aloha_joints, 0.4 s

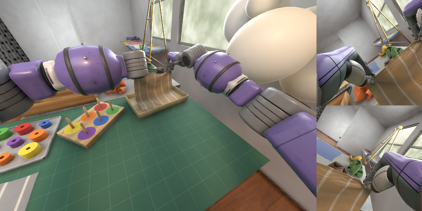R joints 118 17 -61 55 -134 38 -159, 833 -59 160, 51 17 -84, 80 26 54, 0, tips 14 40 125, 22 48 125, 5 50 126, -12 46 122. L joints 133 28 -92 93 26 -80 86, 725 100 161, 52 14 -84, -81 -21 -54, 0, tips 14 -39 125, 22 -50 126, 8 -50 126, -12 -47 122. Torso joints 246. Base. Head 0 37. Camera 219 0 361, 80 0 -60, 0 -100 0
[2.329, 0.491, -1.611, 1.622, 0.456, -1.399, 1.500, 0.00, 0.014, -0.039, 0.125, 0.022, -0.050, 0.126, 0.008, -0.050, 0.126, -0.012, -0.047, 0.122, 2.061, 0.298, -1.059, 0.953, -2.336, 0.668, -2.771, 0.00, 0.014, 0.040, 0.125, 0.022, 0.048, 0.125, 0.005, 0.050, 0.126, -0.012, 0.046, 0.122, 0.246, 0.000, 0.000, 0.000, 0.000, 0.649]

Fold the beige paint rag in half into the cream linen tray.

[2.300, 0.486, -1.659, 1.563, 0.384, -1.339, 1.546, 0.00, 0.020, -0.079, 0.105, 0.018, -0.026, 0.114, 0.005, -0.040, 0.120, -0.012, -0.048, 0.122, 2.063, 0.248, -1.126, 0.836, -2.326, 0.539, -2.762, 0.00, 0.020, 0.078, 0.104, 0.018, 0.026, 0.113, 0.006, 0.036, 0.118, -0.012, 0.046, 0.122, 0.245, 0.000, 0.000, 0.000, 0.002, 0.649]
